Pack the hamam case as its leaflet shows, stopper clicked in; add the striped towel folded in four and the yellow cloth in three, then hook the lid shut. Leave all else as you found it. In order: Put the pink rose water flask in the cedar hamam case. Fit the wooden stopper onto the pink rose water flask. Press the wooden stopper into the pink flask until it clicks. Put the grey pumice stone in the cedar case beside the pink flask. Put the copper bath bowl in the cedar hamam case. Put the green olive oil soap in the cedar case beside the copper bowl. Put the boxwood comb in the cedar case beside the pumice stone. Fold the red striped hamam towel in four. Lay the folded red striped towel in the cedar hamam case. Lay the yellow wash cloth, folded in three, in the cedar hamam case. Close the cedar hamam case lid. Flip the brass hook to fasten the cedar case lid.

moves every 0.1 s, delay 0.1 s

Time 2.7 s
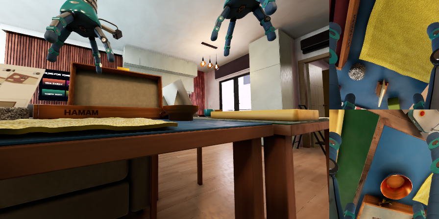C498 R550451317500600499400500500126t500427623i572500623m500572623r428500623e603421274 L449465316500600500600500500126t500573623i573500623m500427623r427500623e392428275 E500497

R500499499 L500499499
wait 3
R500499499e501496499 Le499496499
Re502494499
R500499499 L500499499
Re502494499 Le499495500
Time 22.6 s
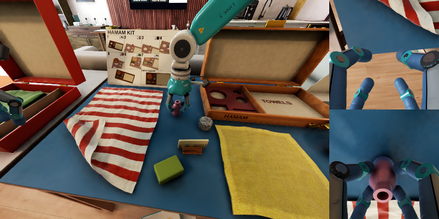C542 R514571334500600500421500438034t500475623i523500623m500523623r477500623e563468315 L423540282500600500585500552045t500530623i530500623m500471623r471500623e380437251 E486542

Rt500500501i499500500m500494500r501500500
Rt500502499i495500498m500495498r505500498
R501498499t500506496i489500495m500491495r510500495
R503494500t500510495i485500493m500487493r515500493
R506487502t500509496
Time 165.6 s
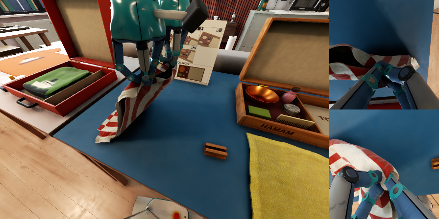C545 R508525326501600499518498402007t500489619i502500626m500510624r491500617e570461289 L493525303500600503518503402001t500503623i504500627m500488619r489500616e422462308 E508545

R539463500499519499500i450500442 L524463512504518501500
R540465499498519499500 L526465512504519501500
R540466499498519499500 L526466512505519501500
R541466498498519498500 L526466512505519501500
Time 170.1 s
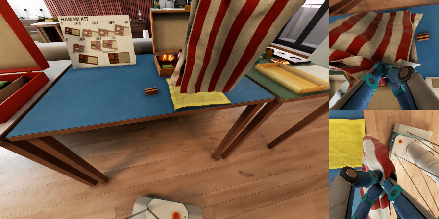C545 R562480323500599490436492424004t500489620i499500625m500506623r489500616e608436270 L529480320509597523436523427002t500503623i504500627m500488619r489500616e454439301 E508545

R503501502i454500445 B483483442
R502501503 L495500503 B491482452
B499482462
R504501502500500499500 B509480471
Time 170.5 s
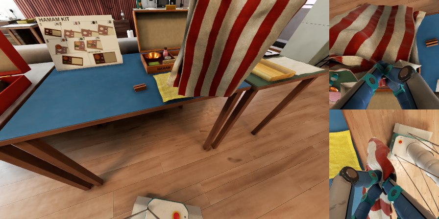C545 R561480323500599490436492424004t500489620i499500625m500506623r489500616e608436272 L529480320509597523436523427002t500503623i504500627m500488619r489500616e454439303 E508545

B518479477
B528479480
B537478475
L496500503 B544477463
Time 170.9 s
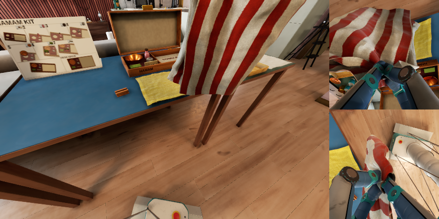C545 R561480323500599490436492424004t500489620i498500625m500506623r489500616e608436274 L529480320509597523436523427002t500503623i504500627m500488619r489500616e455439305 E508545

B549476454
R506501501 B552475449
B554473448
L497500501 B554471449
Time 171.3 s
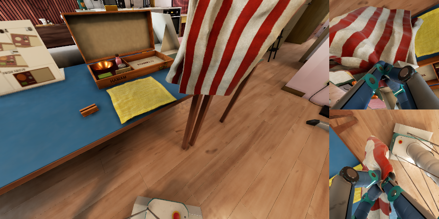C545 R561480323500599490436492424004t500489620i498500624m500506623r489500616e609436273 L529480320509597523436523427002t500503623i504500627m500488619r489500616e456439306 E508545

B552470453
B548468459
B541467468
B534465479
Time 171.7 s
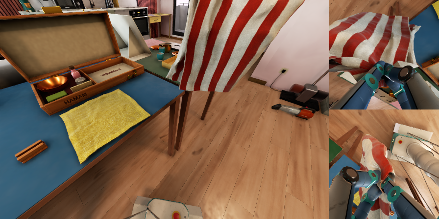C545 R561480323500599490436492424004t500489620i498500624m500506623r489500616e608436273 L529480320509597522436523427002t500503623i504500627m500488619r489500616e455439304 E508545

R503499498 B525464492
B514463505
L495497498 B505462518
R502498497 L495497497501498500500 B503461530
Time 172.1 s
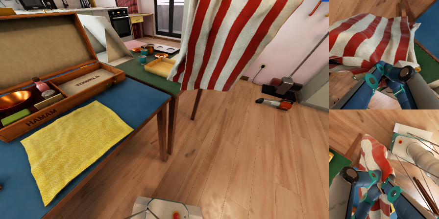C546 R561480323500599489436492424004t500489620i498500624m500506623r489500616e606436274 L529480320509597522436523427002t500503623i504500627m500488619r489500616e452439301 E508545

R501499499 L494498500 B504462532
L496500502500499501500 B508463542
R504502502 B511464561
B514465575
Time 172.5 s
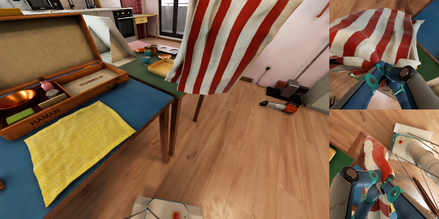C545 R561480324499599490436492424004t500489620i498500624m500506623r489500616e605436276 L529480320509597523436523426002t500503623i504500627m500488619r489500616e451439302 E508545

R501500500500500498500 L494499501 B517468584
B519471591
R503501502 B521473598
L495499502 B523476603
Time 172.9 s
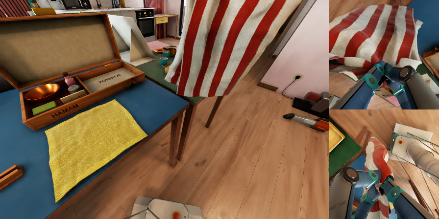C545 R561480324500599490436492423004t500489620i498500624m500506623r489500616e605436278 L528480321509597523436523426002t500503623i504500627m500488619r489500616e450439302 E508545

B525480605
B526483605
L497500501 B527487606
B527490605
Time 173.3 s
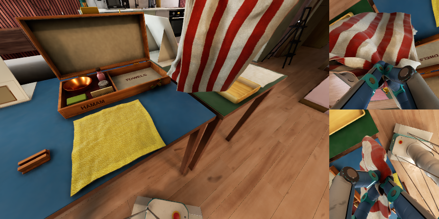C545 R561480324500599490436492423004t500490620i498500624m500506623r489500616e605436278 L528480321509597523436523426001t500503623i504500627m500488619r489500616e450439302 E508545

B527494601
B526497595
L496499501 B524500584
B522502569
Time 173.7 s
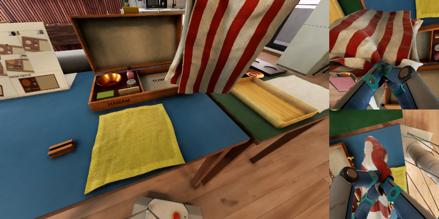C545 R561480324500599490436492423003t500490620i498500624m500506623r489500616e605436278 L528480321509597523436523426001t500503623i504500627m500488619r489500616e450439302 E508545

L497499500 B519505554
B516507539
R504500499 B512509522
B507511508
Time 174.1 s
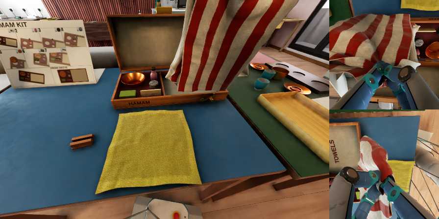C545 R561480324500599490436492423003t500490620i498500624m500506623r489500616e606436274 L528480321509597523436523426001t500503623i504500627m500488619r489500616e452439302 E508545

R505499497 L499498497
hold
hold
hold
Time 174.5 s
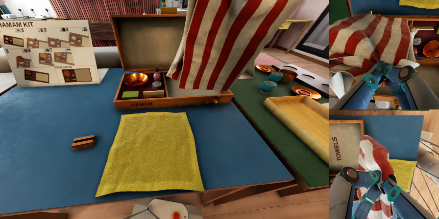C545 R561480323500599490436492423003t500490620i498500624m500506623r489500616e606436274 L528480320509597523436523426001t500503623i504500627m500488619r489500616e452439302 E508545

hold
hold
hold
hold
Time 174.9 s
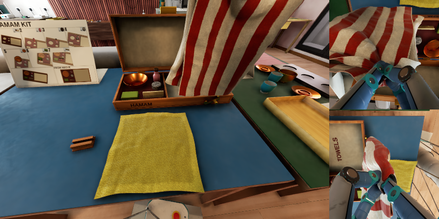C545 R561480323500599490436492423003t500490620i498500624m500506623r489500616e606436273 L528480320509597523436523426001t500503623i504500627m500488619r489500616e452439302 E508545

hold
hold
R500498499500500500500 L500498499500500500500 B500500500
hold
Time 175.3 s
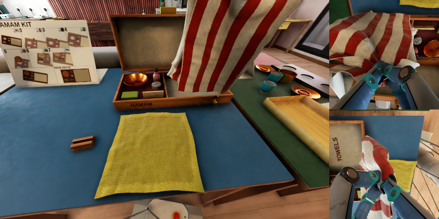C545 R561480324500599490436492423003t500490620i498500624m500506623r489500616e606436273 L528480320509597523436523426001t500503623i504500627m500488619r489500616e453439302 E508545

R501500500
L498499498
hold
R500499500 L498499500
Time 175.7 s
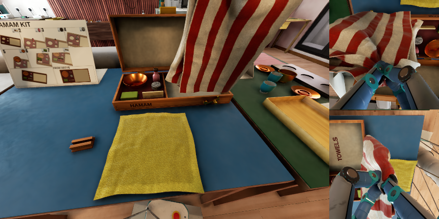C545 R561480323500599490436492423003t500490620i498500624m500506623r489500616e606436273 L529480320509597523436523427001t500503623i504500627m500488619r489500616e453439302 E508545

hold
hold
L498499499
hold
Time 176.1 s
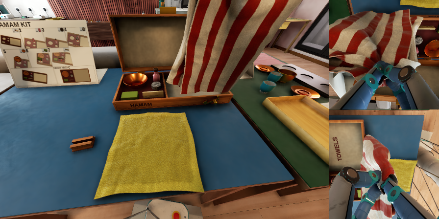C545 R561480324500599490436492423003t500490620i498500624m500506623r489500616e606436273 L529480320509597523436523427001t500503623i504500627m500488619r489500616e453439302 E508545

hold
hold
hold
hold
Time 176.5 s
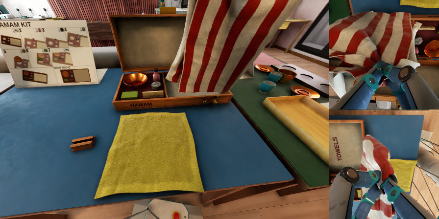C545 R561480324500599490436492423003t500490620i498500624m500506623r489500616e606436273 L529480320509597523436523427001t500503623i504500627m500488619r489500616e453439302 E508545

hold
hold
hold
hold
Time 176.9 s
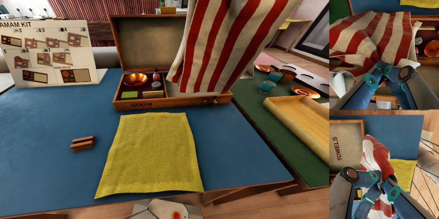C545 R561480324500599490436492423003t500490620i498500624m500506623r489500616e606436273 L529480320509597523436523427001t500503623i504500627m500488619r489500616e453439302 E508545

R502500499
hold
R501499499
R501499499
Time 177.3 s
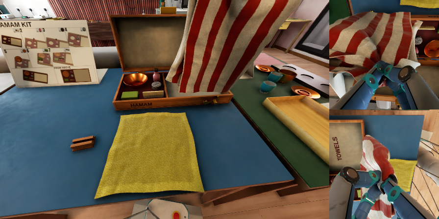C545 R561480324500599490436492423003t500490620i498500624m500506623r489500616e606436273 L529480320509597523436523427001t500503623i504500627m500488619r489500616e453439302 E508545

R501502499 L498502499
R501509499e502515502 L498509499e499510501
R501518499e502527503 L499517500e499519502
R501525500e502531504 L499523501e499524502
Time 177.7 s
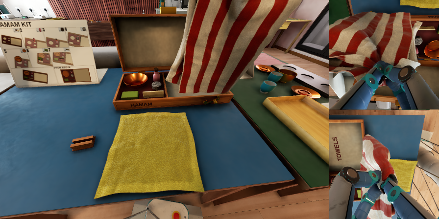C545 R561480323500599490436492423003t500490620i498500624m500506623r489500616e607439274 L529481320509597523436523427001t500503623i504500627m500488619r489500616e453441302 E508545

R501525500e502529503 L498524500e499524503
R501523499e502529503 L498523499e498523503
R501519498e502527503 L498520499e499521502
R501514499e501524502 L498514500e499518501
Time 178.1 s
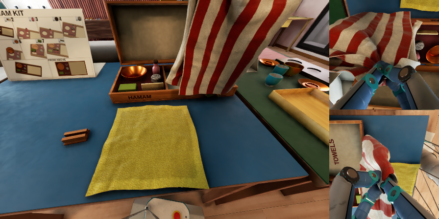C545 R561481323500599490436492423003t500490620i498500624m500506623r489500616e608442275 L529482320509597522436523427001t500503623i504500627m500488619r489500616e453441303 E508545

R501507499e500516502 L498505500e499511500
Re500507501
hold
R501499499
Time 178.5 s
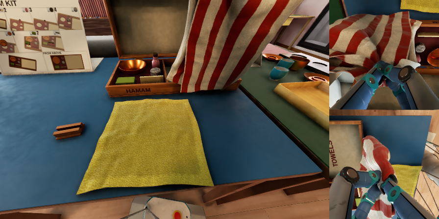C545 R561479323500599490436492423003t500490620i498500624m500506623r489500616e608441275 L529479320509597523436523427001t500503623i504500627m500488619r489500616e453439303 E508545

hold
hold
hold
hold
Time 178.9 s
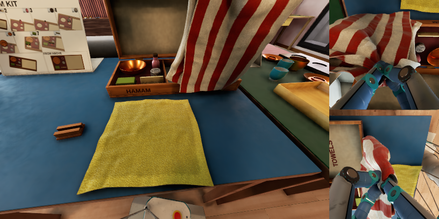C545 R561479323500599490436492423003t500490620i498500624m500506623r489500616e608441275 L529479320509597523436523427001t500503623i504500627m500488619r489500616e453439303 E508545

hold
R498501498 L494503498
R494502498 L488507498500498500500
R490505505501499499500 L482513505501497500500
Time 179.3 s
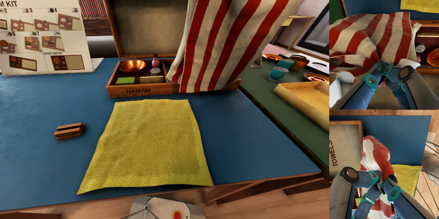C545 R560480323500599490436492423003t500490620i498500624m500506623r489500616e607441276 L528481320509597523436523427001t500503623i504500627m500488619r489500616e450440304 E508545

R489509514503499499500 L480517513
R493512524506500499500 L484517524502498500500
R497514532507500499500 L489516533503498500500
R500515536508500500500 L491516537504499500500
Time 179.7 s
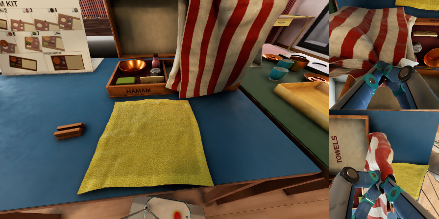C545 R555484331500600496437497422003t500490620i498500624m500506623r489500616e601444280 L522487327509596525438525426001t500503623i504500627m500488619r489500616e446444306 E508545

R500518537510500500500 L491518538504499499500
R500520537511501500500 L491520538505499499500
R500521536510501500500 L491522537507499499500
R501523536511501500500 L491524537507499499500
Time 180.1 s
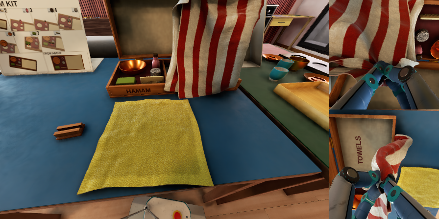C545 R553492347498600509437506423003t500490619i498500624m500506623r489500616e595449284 L520495343511594531439531427001t500503623i504500627m500488619r489500616e444450308 E508545

R501524536512500500500 L491525536507499498500
R501527534514500500500 L491527534508499498500
R501529532516501500500 L491529532509499498500
R502530530517501500500 L492531531509500498500
